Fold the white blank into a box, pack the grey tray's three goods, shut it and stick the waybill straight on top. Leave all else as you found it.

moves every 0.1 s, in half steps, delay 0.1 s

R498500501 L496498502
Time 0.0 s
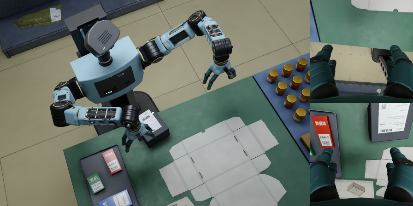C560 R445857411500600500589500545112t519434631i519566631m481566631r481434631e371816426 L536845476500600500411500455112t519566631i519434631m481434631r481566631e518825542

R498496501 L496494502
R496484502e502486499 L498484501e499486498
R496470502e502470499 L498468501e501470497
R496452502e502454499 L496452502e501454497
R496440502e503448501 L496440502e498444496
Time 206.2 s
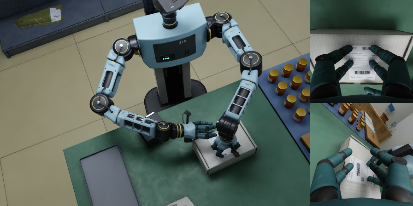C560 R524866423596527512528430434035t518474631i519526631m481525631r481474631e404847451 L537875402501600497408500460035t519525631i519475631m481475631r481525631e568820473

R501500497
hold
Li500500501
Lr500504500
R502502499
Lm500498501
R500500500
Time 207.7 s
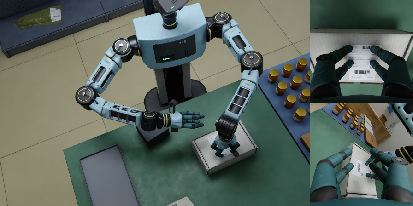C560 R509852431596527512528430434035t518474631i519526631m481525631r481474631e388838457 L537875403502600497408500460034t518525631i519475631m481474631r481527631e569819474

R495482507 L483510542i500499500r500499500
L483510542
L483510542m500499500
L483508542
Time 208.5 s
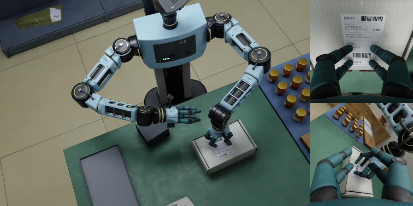C560 R507846432596527513528430434035t518474631i519526631m481525631r481474631e385835459 L531876415501600497408500460034t519525631i519475631m481473631r481525631e577818478

hold
Lt499500500i500499500r500501501
hold
hold
hold
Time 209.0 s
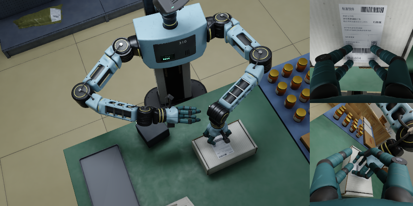C560 R507846432596527513528430434035t518474631i519526631m481525631r481474631e385835459 L530876417501600497409500460035t518525631i519474631m481474631r481525631e578818478

hold
R499498503 Lt500501501
hold
Lr500502501
hold
Lt501501500
hold
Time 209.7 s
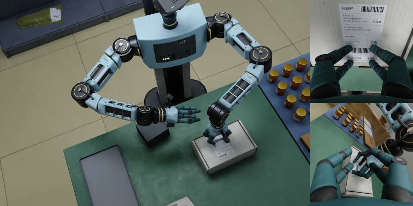C560 R507846433596527513528430434035t518474631i519526631m481525631r481474631e385835459 L530876418501600497409499460035t518525631i519474631m481474631r481525631e578818478

hold
R468494493t500491500i500509500m500510500r500491500 L501466502t500511500i500490501m500490501r500512500
R435490485t500489500i500511500m500512500r500489500 L505428506t500516500i500486501m500486501r500517500
R410486480 L527410529t500512500i500488500m500488500r500514499
R401484480 L551422558t500504499i500495499m500494499r500505499
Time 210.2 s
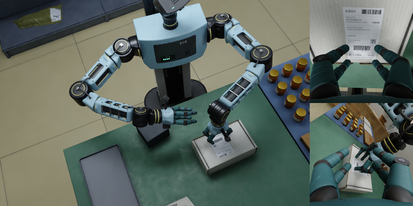C560 R500845431595527512528430434051t518466631i519533631m481533631r481467631e382835461 L530869418501600497408500460055t519537631i519465632m481466632r481536632e578817479

R400484478 L575440577m500499499e575472561
R402484477 L586450585t500498500r500498500
R401484475 L590456587
R405484475 L588456588
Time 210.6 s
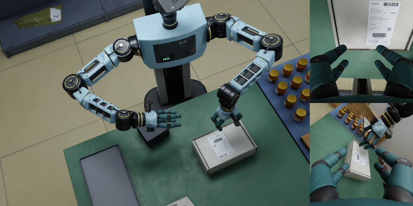C560 R483843426596527512528430434057t518463631i519536631m481537631r481464631e374834470 L542859430501600497408500460058t519537631i519463631m481463631r481538631e589811488

R432490484 L586456589
R463494493 L581456583
L559470560
L534484532
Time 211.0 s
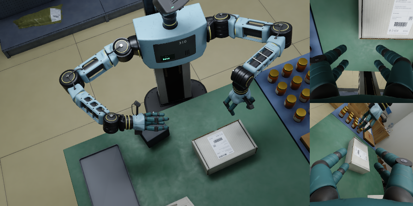C560 R473841424596527512528430434057t518463631i519536631m481537631r481464631e371832475 L555852444501600496408499460058t519537631i519463631m481463631r481537631e601811503

R500500500
hold
hold
hold
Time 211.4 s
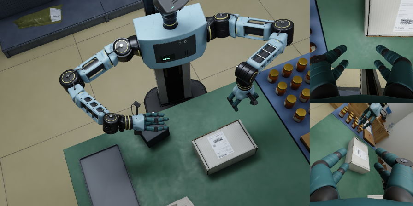C560 R473841423596527513528430434057t518463631i519536631m481537631r481464631e371832475 L558851446501600497408500460058t519537631i519463631m481463631r481537631e603811507

hold
hold
hold
hold
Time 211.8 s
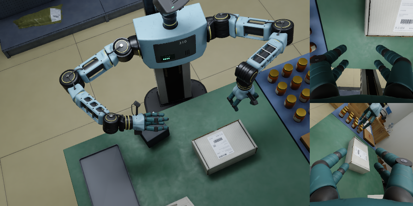C560 R473841423596527513528430434057t518463631i519536631m481537631r481464631e371832475 L558851446501600498408500460058t519537631i519463631m481463631r481537631e603811507

hold
hold
hold
hold
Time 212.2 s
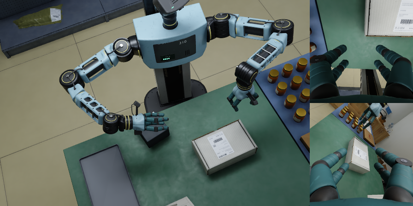C560 R473841423596527513528430434057t518463631i519536631m481537631r481464631e371832475 L558851446501600498408500460058t519537631i519463631m481463631r481537631e603811507

done
